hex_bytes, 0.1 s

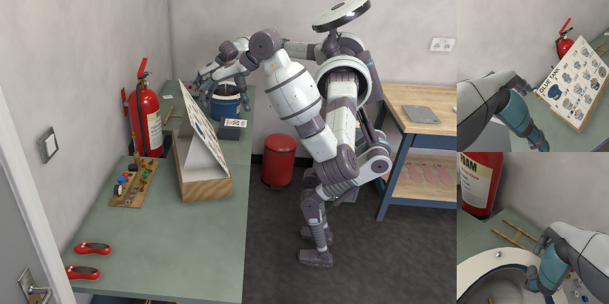R -99 851 1893, 0 100 1, -100 0 9, 16, tips 24 32 134, 26 82 135, 9 54 88. L 8 542 1091, -1 100 0, 97 1 -24, 119, tips 21 14 152, 30 -130 154, 6 -130 154. Base. Camera 1006, 2 56 83, 100 -3 0

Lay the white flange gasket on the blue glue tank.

7FD80381D800800800E45800800800800800800800800800800800800800800800000800800800800800800800800800800800800
